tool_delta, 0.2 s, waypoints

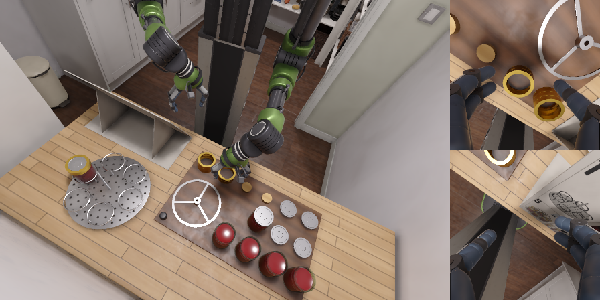R -47 568 552, 0 100 0, -96 0 -28, 77, tips 0 -48 146, 12 47 147, -12 47 147. L 118 676 339, 2 100 0, -99 2 -13, 77, tips 0 47 146, 12 -47 147, -12 -46 147. Base. Camera 800, 13 83 54, 99 -15 0

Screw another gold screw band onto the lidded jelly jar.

R500500500500500500501t500499500i500500500m500500500 L433543513498499500501t500500500i500500500m500500500 B500500500
